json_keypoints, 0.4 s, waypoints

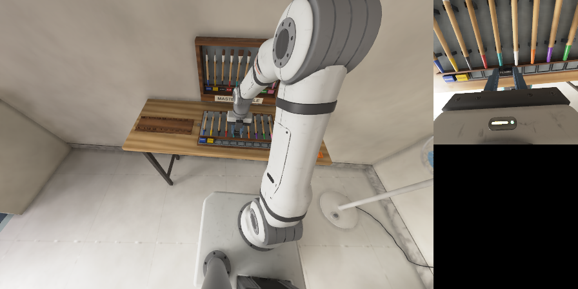R 476 87 67, 0 -1 -100, -3 -100 1, 31. Base. Camera -6 155 655, 55 4 -83, 8 -100 0
{"arm": {"points": [475.8, 87.5, 187.5, 476.7, 112.2, 67.3, 475.3, 61.5, 67.6]}, "base": [0.0, 0.0, 0.000]}

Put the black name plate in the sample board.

{"arm": {"points": [452.8, 171.4, 173.4, 452.1, 182.1, 53.4, 451.7, 161.4, 53.4]}, "base": [0.1, 0.0, 0.000]}
